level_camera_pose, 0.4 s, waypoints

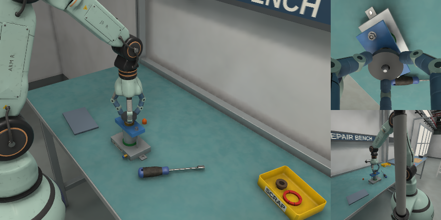R -111 583 851, -1 100 0, 93 1 -36, 45, tips 0 -31 146, 27 15 145, -27 15 146. Base. Camera 1591, 2 55 83, 100 -3 0
R472646463499600500593501464045t500500500i500500500m500500500 B500500500

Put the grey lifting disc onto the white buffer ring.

R472647463499600500593501464048t500498500i502501500m497501500
